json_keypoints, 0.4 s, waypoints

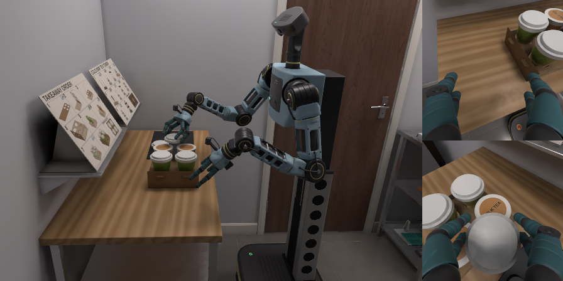R 577 -56 166, 50 50 -71, 71 -70 0, 69, tips 18 -43 131, 19 43 131, -19 53 130, -19 -53 130. L 449 292 150, 67 -24 -71, -34 -94 0, 112, tips 19 66 131, 19 -66 131, -19 -66 131, -19 66 131. Base. Camera 488 1390 717, -6 -93 -37, -100 6 2
{"right": {"points": [517.5, -116.1, 251.3, 545.3, -24.4, 166.4, 608.9, -87.2, 166.4], "thumb": [18.5, -43.1, 131.3], "index": [18.6, 42.5, 131.0], "middle": [-18.6, 53.3, 129.8], "ring": [-18.6, -53.0, 129.9]}, "left": {"points": [368.9, 320.8, 234.6, 426.3, 230.2, 149.6, 471.2, 354.0, 150.0], "thumb": [18.7, 66.1, 131.2], "index": [18.6, -66.3, 131.1], "middle": [-18.6, -66.3, 131.2], "ring": [-18.6, 66.1, 131.2]}, "base": [0.0, 0.0, 0.000]}

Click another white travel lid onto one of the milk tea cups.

{"right": {"points": [560.6, -72.8, 238.3, 589.3, 18.8, 153.7, 652.4, -44.3, 153.7], "thumb": [18.5, -42.6, 131.2], "index": [18.6, 43.5, 131.0], "middle": [-18.6, 2.3, 121.8], "ring": [-18.6, -2.1, 121.8]}, "left": {"points": [369.2, 320.6, 234.5, 426.6, 229.9, 149.6, 471.6, 353.7, 149.9], "thumb": [18.6, 65.9, 131.5], "index": [18.6, -66.4, 130.8], "middle": [-18.6, -66.1, 130.7], "ring": [-18.6, 66.0, 130.6]}, "base": [0.2, -0.8, -0.001]}
